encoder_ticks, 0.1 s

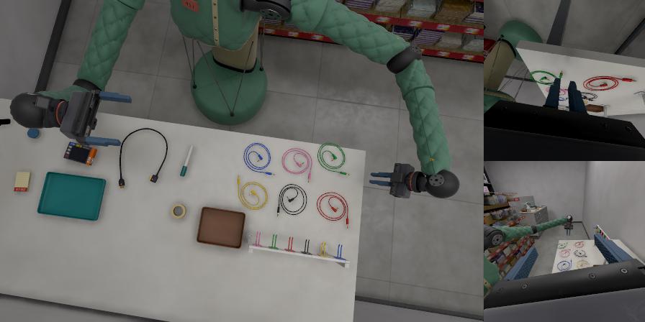R joints 55 19 -19 112 -67 74 -34, 658 2 1235, -22 97 -7, 96 23 18, 110. L joints -20 69 38 89 -71 108 -89, 516 784 877, 3 -62 -79, 100 5 0, 17. Torso joints 547. Camera 764 357 1869, -16 -6 -99, -31 95 -1
2677,2260,1828,3319,1282,2891,1660,110,1822,2838,2478,3060,1242,3282,1032,17,547

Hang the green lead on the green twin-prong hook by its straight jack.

2677,2260,1828,3319,1282,2891,1660,110,1818,2839,2478,3062,1245,3279,1033,17,547
